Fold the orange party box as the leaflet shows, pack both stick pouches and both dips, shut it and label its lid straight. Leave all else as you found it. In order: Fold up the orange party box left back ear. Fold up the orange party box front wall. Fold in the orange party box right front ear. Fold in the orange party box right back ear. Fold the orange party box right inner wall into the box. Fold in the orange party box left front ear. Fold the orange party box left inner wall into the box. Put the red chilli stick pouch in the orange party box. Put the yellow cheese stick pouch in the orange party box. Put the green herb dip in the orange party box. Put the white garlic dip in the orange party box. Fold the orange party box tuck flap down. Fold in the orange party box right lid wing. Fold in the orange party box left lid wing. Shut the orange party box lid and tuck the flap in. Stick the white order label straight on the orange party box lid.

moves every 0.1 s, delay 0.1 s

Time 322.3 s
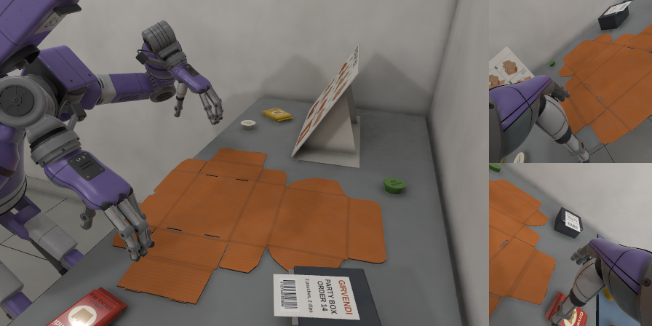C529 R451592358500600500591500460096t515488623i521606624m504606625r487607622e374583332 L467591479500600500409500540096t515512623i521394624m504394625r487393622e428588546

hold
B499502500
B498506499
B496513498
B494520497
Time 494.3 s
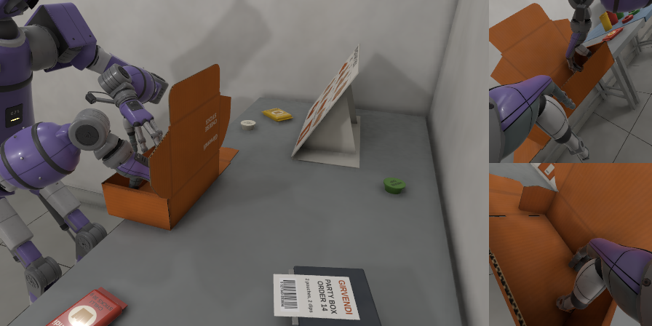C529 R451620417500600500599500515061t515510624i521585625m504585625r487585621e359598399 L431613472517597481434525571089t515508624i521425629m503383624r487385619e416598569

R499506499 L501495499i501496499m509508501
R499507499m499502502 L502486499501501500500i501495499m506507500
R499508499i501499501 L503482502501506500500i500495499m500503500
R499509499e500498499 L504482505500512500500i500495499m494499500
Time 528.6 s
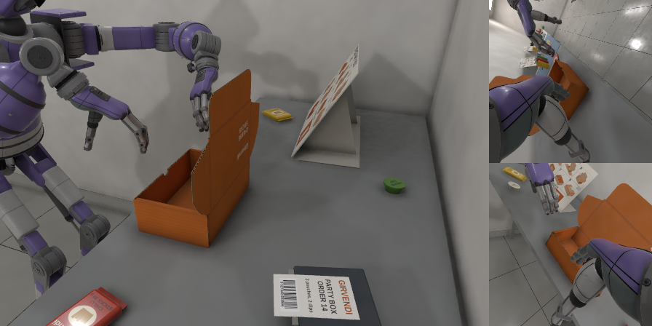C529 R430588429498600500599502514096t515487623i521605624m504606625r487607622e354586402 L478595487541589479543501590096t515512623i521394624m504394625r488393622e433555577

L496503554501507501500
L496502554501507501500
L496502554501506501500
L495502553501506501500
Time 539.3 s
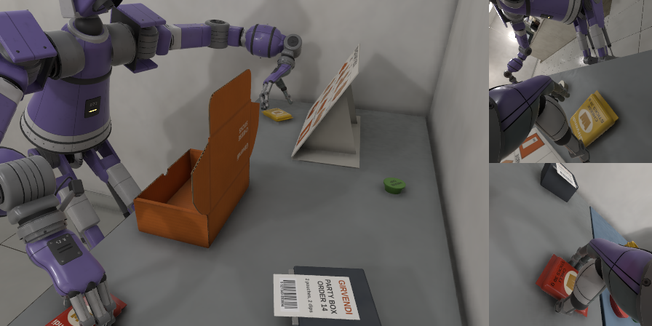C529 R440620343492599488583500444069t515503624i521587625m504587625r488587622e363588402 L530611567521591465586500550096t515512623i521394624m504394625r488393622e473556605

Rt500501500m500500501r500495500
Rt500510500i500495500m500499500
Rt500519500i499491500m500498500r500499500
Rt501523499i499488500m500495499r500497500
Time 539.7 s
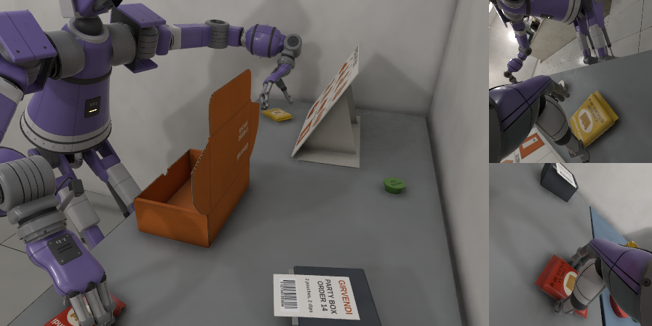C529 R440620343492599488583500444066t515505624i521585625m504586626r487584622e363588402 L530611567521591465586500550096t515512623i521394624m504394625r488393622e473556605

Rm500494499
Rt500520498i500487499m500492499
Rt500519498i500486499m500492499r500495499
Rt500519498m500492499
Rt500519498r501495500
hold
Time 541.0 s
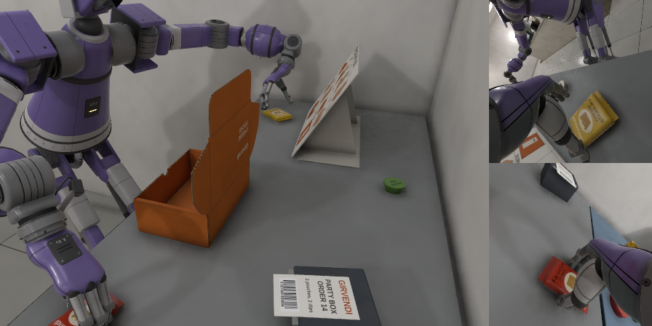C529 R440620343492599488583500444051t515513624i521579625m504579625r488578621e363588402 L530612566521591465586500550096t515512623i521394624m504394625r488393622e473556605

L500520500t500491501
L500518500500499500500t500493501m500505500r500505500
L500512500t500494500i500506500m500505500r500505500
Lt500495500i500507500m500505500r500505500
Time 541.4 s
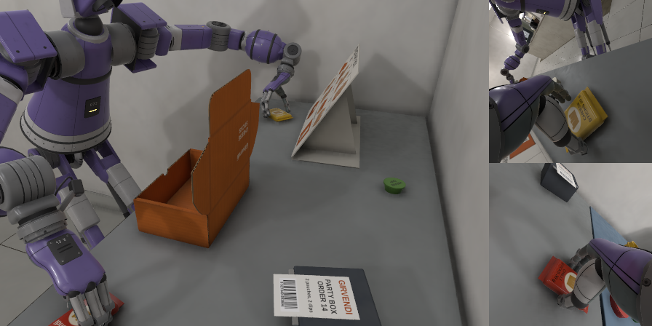C529 R440620343492599488583500444050t515513624i521578625m504578625r488578621e363588402 L530620566521591465586500552085t515502625i521404625m504399625r488399622e474558604

L500500500i500507501m500505500r500505500
Lt500495500i500507500m500505500r500505500
Lt500495500i500506500m500505500r500505500
Lt500495500m500505500r500505500
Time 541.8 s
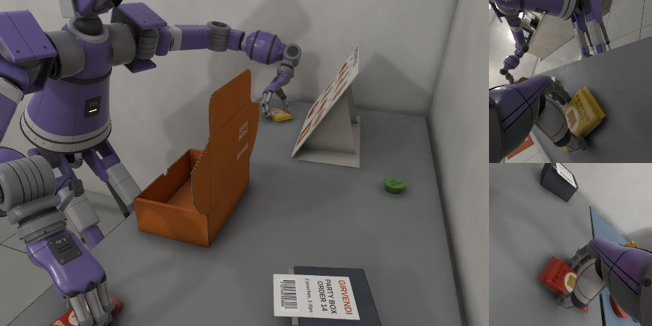C529 R440620343492599488583500444050t515513624i521578625m504578625r488578621e363588402 L530620566521591465586500552072t515497624i521413625m504405625r488405622e474558604

Lt499500500i500499500m500505500r500505500
Lt500501500m500505500r500505500
Lm500505500r500505500
Lm500505500r500505500
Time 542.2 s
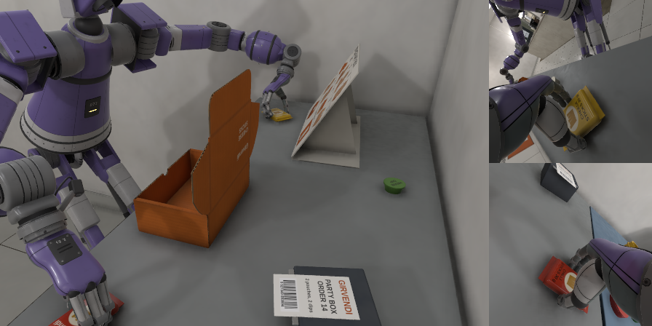C529 R440620343492599488583500444050t515513624i521578625m504578625r488578621e363588402 L530620566521591465586500552069t515496624i521413625m504412625r488412622e474558604

Lm500505500r500505500
Lt500499500i500501500m501500500r500505500
Lt500491500i500505500m500501500
Lt500482500i500509500m500503500
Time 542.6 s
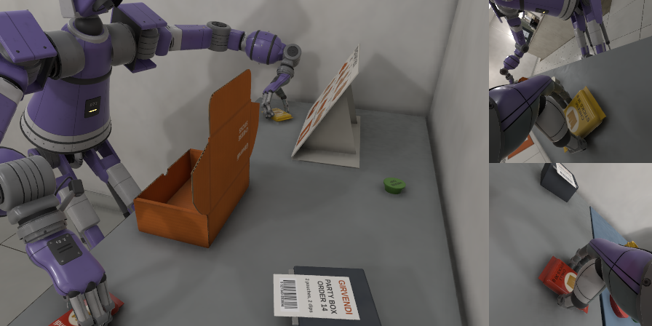C529 R440620343492599488583500444050t515513624i521578625m504578625r488578621e363588402 L530620566521591465586500552069t515497624i521413625m504414625r488417622e474558604

Lt501478499i500512500m500506499
Lm500507499
Lt501480498i500514499m500509498r500502500
Li500514499m500510499r500503500
L500499500t501481498i500514499r500504500
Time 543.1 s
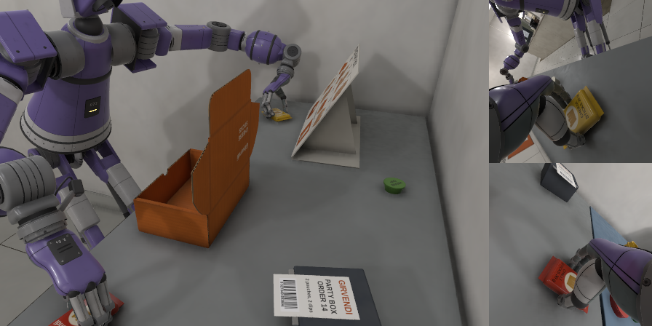C529 R440620343492599488583500444050t515513624i521578625m504578625r488578621e363588402 L530620566521591465586500552058t515490624i521417625m504416625r488420622e474558604

L500491500
L500480500
L500469500
L499462498t500479497i499513498m500509499r500503500
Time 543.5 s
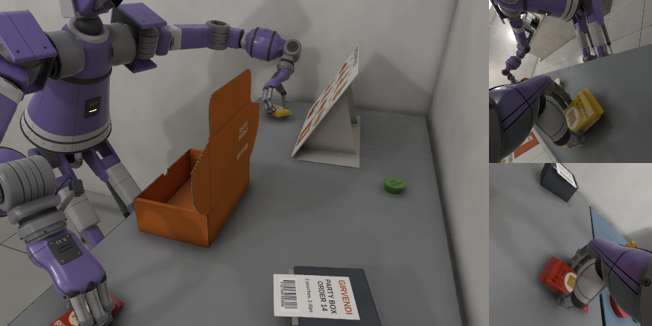C529 R440620343492599488583500444050t515513624i521578625m504578625r488578621e363588402 L530612566521591465586500552054t516488624i521419626m504419625r488422622e473557605

L496457492500499500500
L492458483499497500500i500514498r500503500
L486471468499496500500
L481486456500494500500
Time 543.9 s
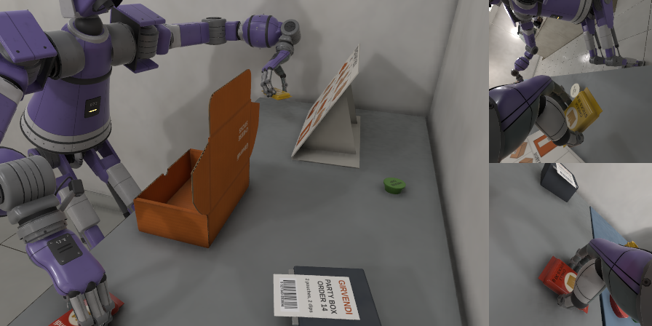C529 R440620343492599488583500444050t515513624i521578625m504578625r488578621e363588402 L527596559523591466584499555051t515487624i521421625m504421625r488425622e470553608

L478494451500493501500
L477496449499493501500
L478496449499493500500
L477496448499493500500
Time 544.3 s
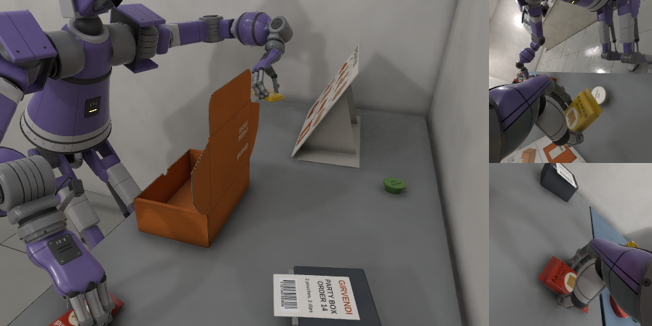C529 R440620343492599488583500444050t515513624i521578625m504578625r488578621e363588402 L517594538526592469577499563050t515487624i521422625m504421625r488425622e469552609

L477496449499493500500
L477496449499493500500
L478496448499493501500
L478496448499493501500t502481497e518503483
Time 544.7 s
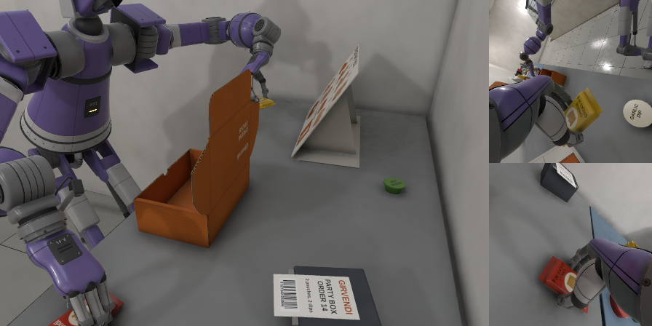C529 R440620343492599488583500444050t515513624i521578625m504578625r488578621e363588402 L509592519529592472571499570050t515487624i521422625m504421625r488426622e471554607

L478496448499493500500
L478495450499494499500
L477496449499494500500
L478496449499493500500e523502465
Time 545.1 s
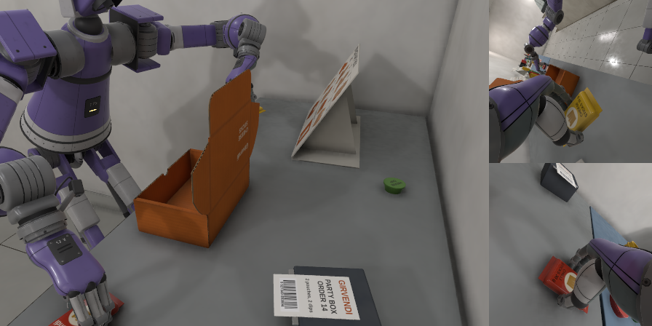C529 R440620343492599488583500444050t515513624i521578625m504578625r488578621e363588402 L500590498532591475564499577050t515486624i521422625m504421625r488426622e480556597

L479497448499493500500
L481497449499493500500
L482498449499493500500
L483499448499493500500
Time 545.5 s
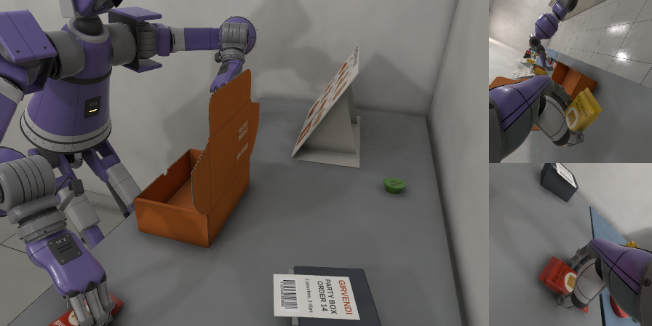C529 R440620343492599488583500444050t515513624i521578625m504578625r488578621e363588402 L490589473534591478554500584050t515486624i521422625m504421625r488426622e492557575

L484499447499493500500e513497445
L485500446500493500500e509495443
L486501446500493500500e505497443
L486501447500493500500e500498443
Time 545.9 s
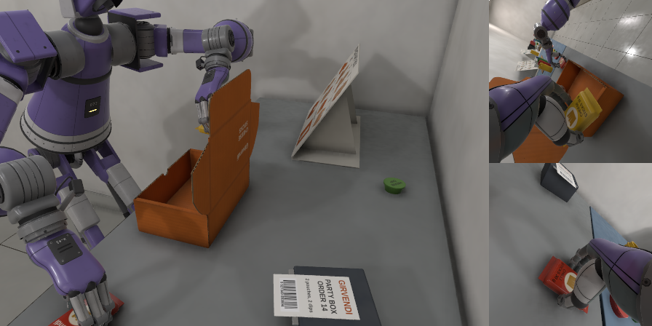C529 R440620343492599488583500444050t515513624i521578625m504578625r488578621e363588402 L484589453536592481547500589050t515486624i521422625m504421625r488426622e495556557

Rt501520497i500488498m501495499r499497500 L486501447499493499500e496498445
L486502447499493499500
L488510451500494500500
L490519457500494500500
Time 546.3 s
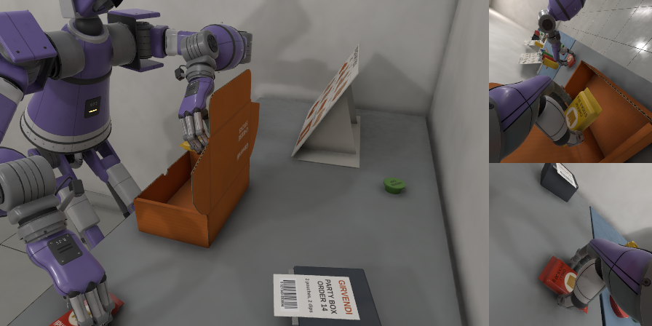C529 R440620343492599488583500444050t515513624i521578625m504578625r487578621e363589402 L478590431537592485537500593050t515486624i521422625m504421625r488426622e494555533

L494532472
L497542486499498499500
L501546496e497523499
L501544500e497521501
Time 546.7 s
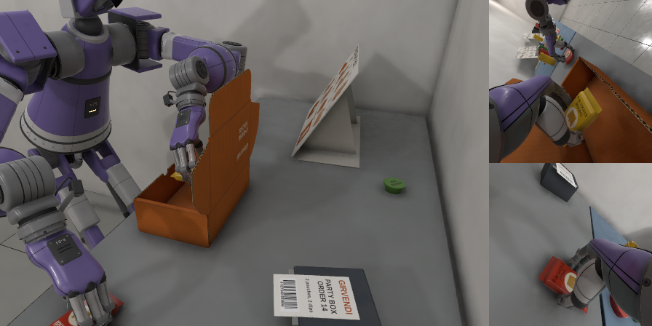C529 R440620343492599488583500444050t515513624i521578625m504578625r487578621e363589402 L476603421538591487533500594050t515486624i521422625m504421625r488426622e489561520

L500534501
L500521500500500500500
L500515500
L500513500
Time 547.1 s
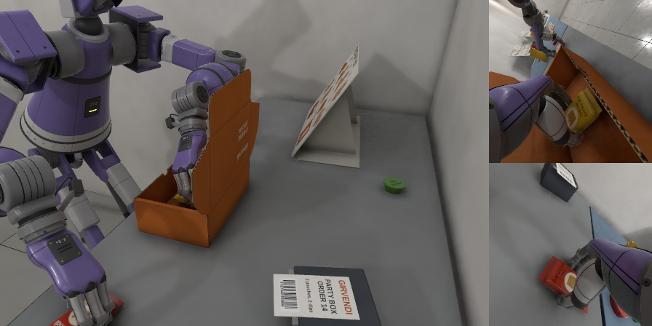C529 R440620343492599488583500444050t515513624i521578625m504578625r487578621e363588402 L476617421538591487533500595050t515486624i521422625m504421625r488426622e488569520

L500507501
hold
Ri499489499r501496500
L500500500
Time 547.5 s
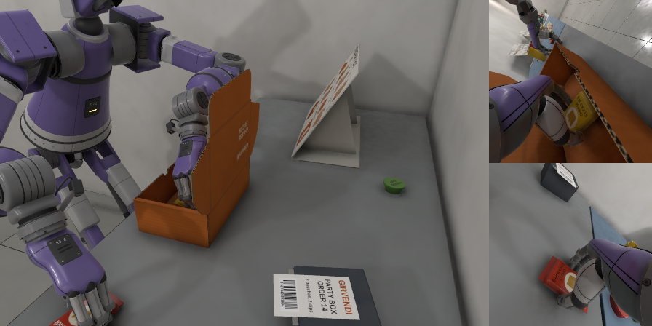C529 R440620343492599488583500444050t515513624i521578625m504578625r487578621e363588402 L476619421539591487533500595050t515486624i521422625m504421625r488426622e488571521

R500499500 Lt501486499i499509499m500505499
R500491500 Lt500495500i500503500m500502500
R500482500 Lt500501500i500499500m500499500r500499500
R500474500 Lt500501500i500499500m500498500r500498500
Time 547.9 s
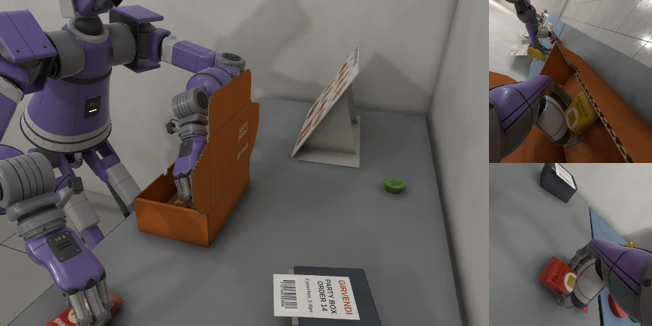C529 R440618343493599488583500444050t516513624i521578625m504578625r487577622e363588402 L476619421539591487533500595052t515487624i521421625m504421626r488426622e488571521

R500468500 L500498500t500501500i500498500m500498500r500497500
R501459501 L500490500t500501500i500498500m500498500r500497500
R502453504 L500481500t500504500i500495500m500495500r500493500
R505451510 L500475500t500510500i500488500m500488500r500485500
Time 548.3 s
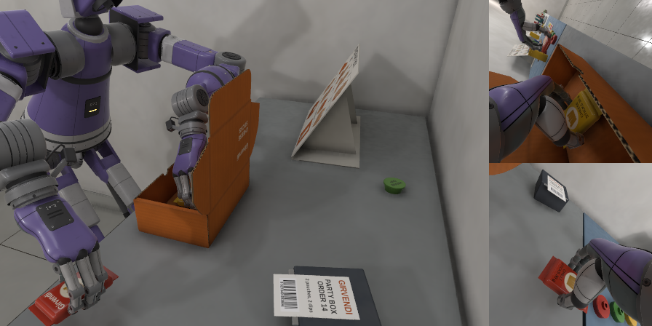C529 R440603343493599488583500444050t516513624i521578625m504578625r487577622e365583399 L476616421539591487533500595058t515490624i521418625m504418626r488423622e488570521

R508454516 L500472500t500512500i500487500m500488500r500484500
R512457521 L501464501t500508500i500492500e503478498
R513458524 L501456504m500497500e504473501
R513457525 L504456515499497502500e507477512
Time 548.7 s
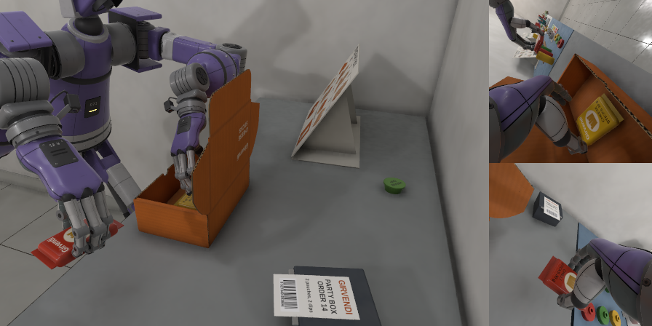C529 R444583351492599488583500444050t516513624i521578625m504578625r487577622e370576397 L476602421539591487533500595081t515502624i521405626m504405626r488406622e489563520

R512460523 L508464529498495504500t500499500e511485528
R507476515e510486499 L512475540497493506500e513492540
R503491505 L513481545497492506500
L513485547497491506500
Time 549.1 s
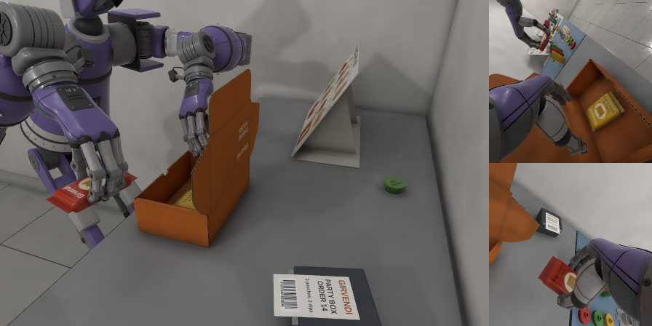C529 R448570359492599488583500444050t516513624i521578625m504578625r487577622e377569397 L480588434534593486525506597081t515501624i521406626m504405626r488406622e493556531

L514486549496491506500
L514487549497491507500
L514486549497491507500
L515484547497491507500e494494552
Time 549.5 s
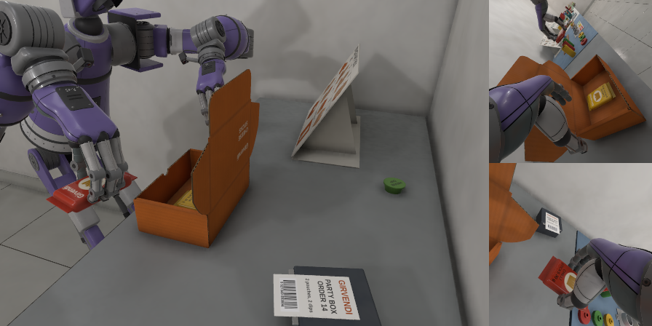C529 R448570358492599488583500444050t516513624i521578625m504578625r487577622e377569397 L486581457527595484510514599080t515501624i521406626m504405626r488406622e495556558

L518482543496490507500e491493550
L525475532496489508500e491491536
L531469519496488509500
L535466500496489508500
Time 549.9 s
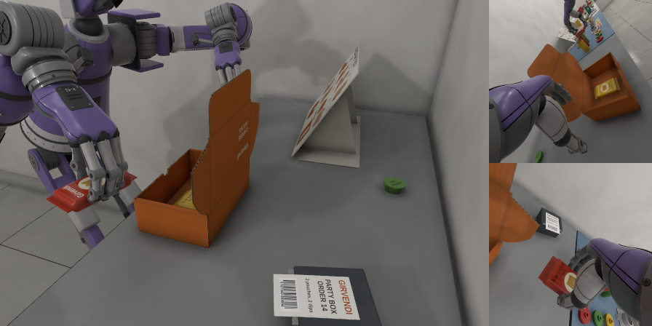C529 R448570359493599488583500444050t516513624i521578625m504578625r487577622e377568397 L495571471519596482492520598080t515501624i521406626m504405626r488406622e492552574

L535468486496490507500
L533468478496491506500
L533467475496490506500
L533468474496491506500
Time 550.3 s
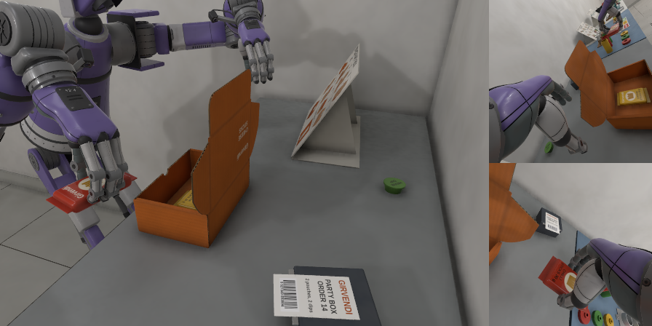C529 R448570358492599488583500444050t516513624i521578625m504578625r487577622e377568397 L509557463511597478476524594080t515501624i521406626m504405626r488406622e494548564

L530470475496492505500e503484469
Rt499520497i500489498m499496500 L518483485498495502500
L507493494499497500500
hold
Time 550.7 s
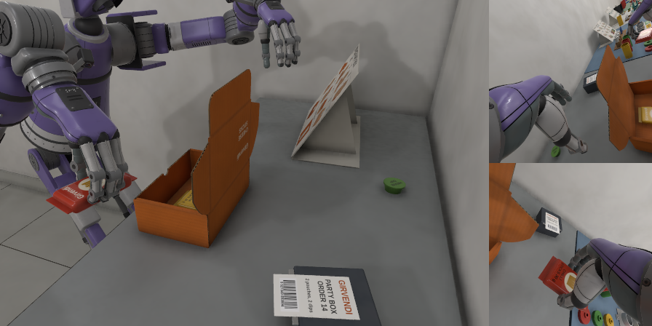C529 R448570358492599488583500444050t515513624i521578625m504578626r487577622e377569397 L517549456508597476468525591080t515501624i521406626m504405626r488406622e495544555

hold
hold
B502497500
B507492500
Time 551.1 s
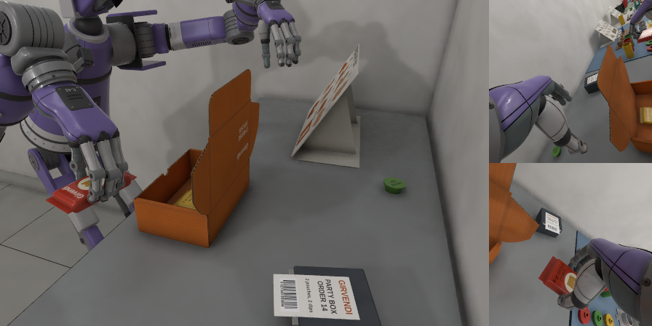C529 R448570358492599488583500444050t515513624i521578625m503578626r487578622e377569396 L517549456508597476468526591080t515501624i521406626m504405626r488406622e495543555

L500500499 B513487500
B518482500
B522477499
B526473499
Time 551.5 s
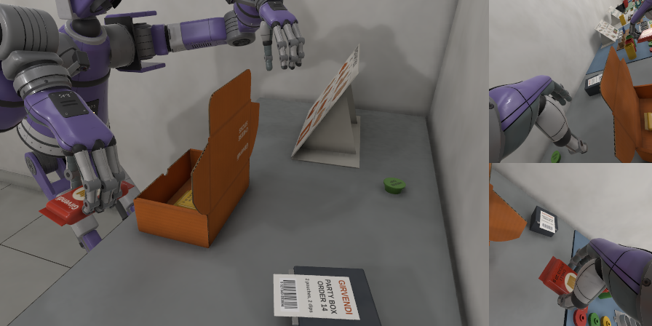C529 R449570348492599488583500444050t515513624i521578625m503578626r487578622e378569386 L519549446509597476468526591080t515501624i521406626m504405626r488406622e496543545

B529470499
B532467500
B534465500
B536463500
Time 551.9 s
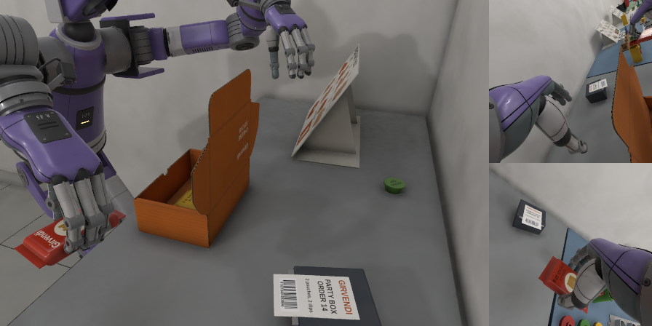C529 R451570332492599488583500444050t515513624i521578625m503578626r487578622e380569373 L521549430509597476468526591080t515501624i521406626m504405626r488406622e498543531

B536463499
Rt501520497r500496499 B537463499
B536464499
B534465499
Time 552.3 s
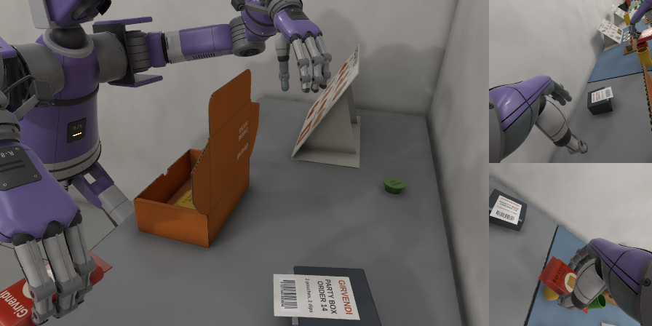C529 R455570307492599488583500444050t515513624i521578625m503578626r487577622e384569345 L525549404508597476468526591080t515501624i521406626m504405626r488406622e503543503

B532467499
B529470500
B525474500
R500499502 B521479500
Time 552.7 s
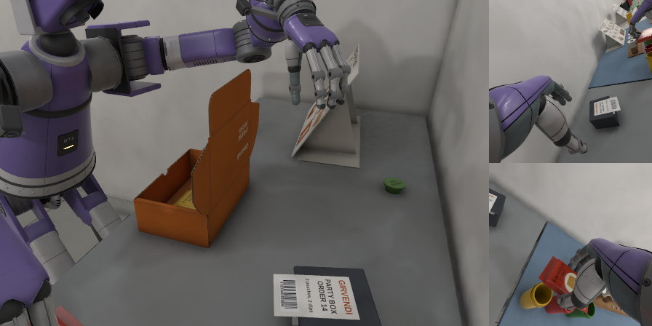C529 R457570290492599489583500444050t515513624i521578625m503578626r487577622e386569331 L527549388508597476468526591080t515501624i521406626m504405626r488406622e505543489

B516484499
B511488500
B506493500
hold
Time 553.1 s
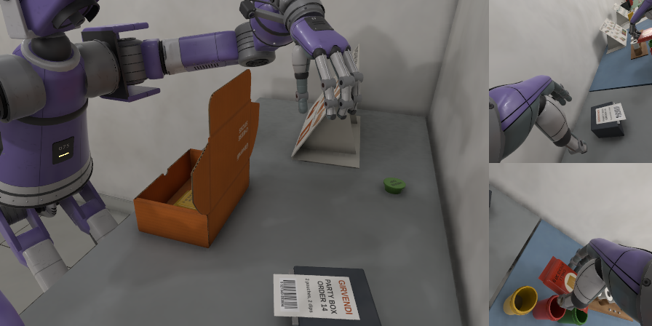C529 R458570281492599489583500444050t515513624i521578625m503578626r487577622e387569321 L528549379508597476468526591080t515501624i521406626m504405626r488406622e506543478

hold
hold
hold
hold
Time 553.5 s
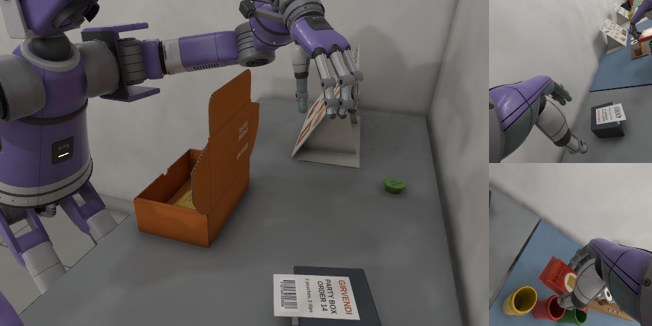C529 R458570281492599488583500444050t515513624i521578625m503578626r487577622e387569320 L528549379508597476468526591080t515501624i521406626m504405626r488406622e506543478

hold
hold
R499501522500492500500 L514510513502497499500
R497502543500484500500 L528520526505494498500
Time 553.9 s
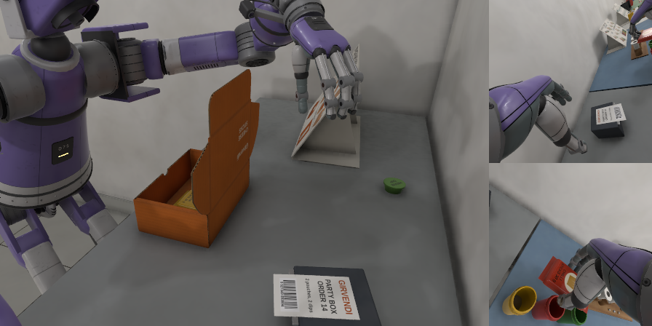C529 R458570282493599488583500445050t515513624i521578625m503578626r487577622e387569320 L529549379509597476468526591080t515501624i521406626m504405626r488406622e506543478

R496503553500481500500 L534525533506493498500
R496503554500481500500 L535525533506493498500
R497503552501481500500e486503499 L534526532506493498500
R497503552501481501500e487500498 L534525531506493497500
